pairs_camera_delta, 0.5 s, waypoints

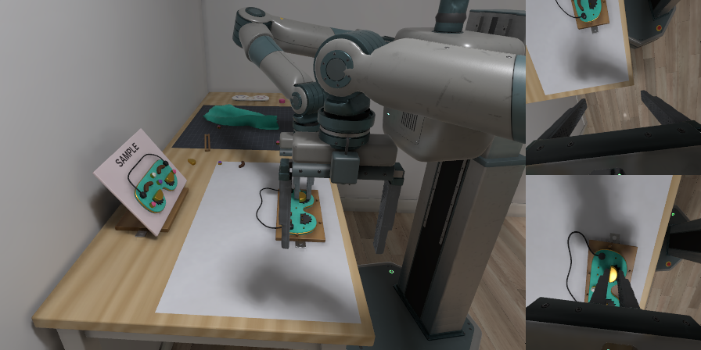R 107 49 934, 0 89 47, 100 3 -6, 20. L 105 99 526, 0 89 47, 100 4 -8, 128. Base. Camera 516, 0 -88 -47

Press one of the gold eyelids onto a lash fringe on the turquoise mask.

R: position x=+0 y=+10 z=+6 rotation rx=-0.1 ry=+0.8 rz=-0.3 grip=-20 | L: position x=-1 y=+0 z=+0 rotation rx=+0.0 ry=-0.1 rz=-0.1 | base forward=-1 left=+0 turn_left=+0.0
